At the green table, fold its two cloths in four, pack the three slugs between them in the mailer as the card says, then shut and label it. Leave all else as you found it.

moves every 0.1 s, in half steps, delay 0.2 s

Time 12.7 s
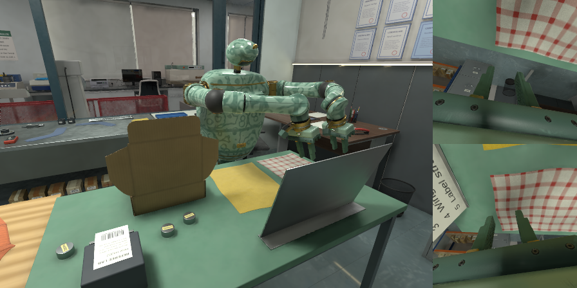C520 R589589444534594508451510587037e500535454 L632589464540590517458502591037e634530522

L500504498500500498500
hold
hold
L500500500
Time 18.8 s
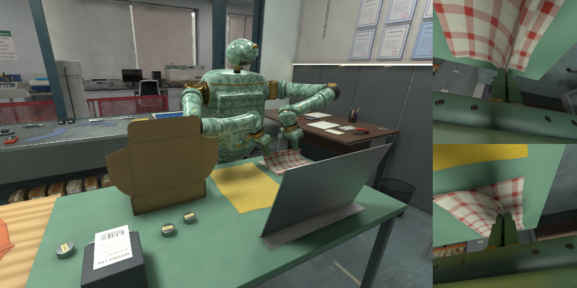C520 R561608503548585523457500590003e474559452 L604609523538591517457501590002e646535537

R491528513 L495530516
R498508504498500500500
hold
hold
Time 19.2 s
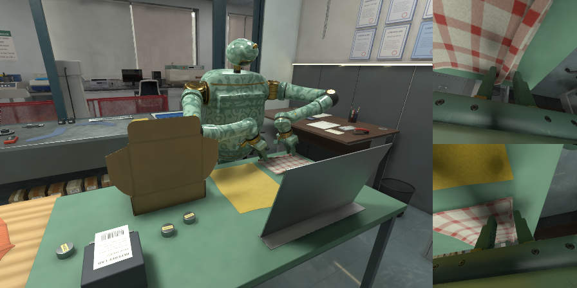C520 R559614506547585523457500590031e474563454 L603616526538591518457500590030e646541537

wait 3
R500500500 L498500500
hold
hold
L500498500
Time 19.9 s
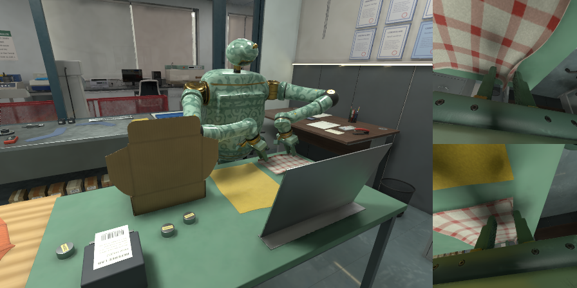C520 R559615506547585522457500590031e474563454 L602616526538591518457500590030e646541537

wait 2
L500500500
R492490495 L494490496
R473458480500500502500 L479456485498500502500
R457438457497500508500 L464432464496500506500
R453450429491500519500 L457444431493502516500
R458474407488502529500 L458470405492502524500e491504487
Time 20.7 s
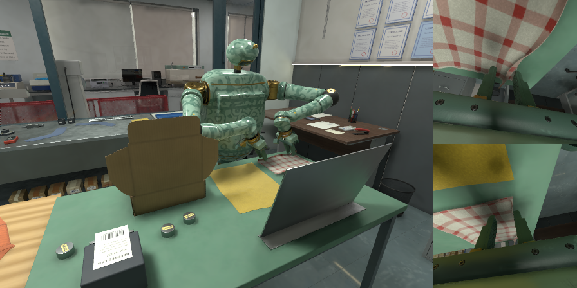C520 R555607502546586522457500590031e469557452 L599608522536592517457501590030e643534533

R465488393486502533500 L461486393490502527500
R463490389486502535503 L461490387488502529503
R461490389483502537500 L460488385486502529500
R461488389483502537500 L460486385484502529500
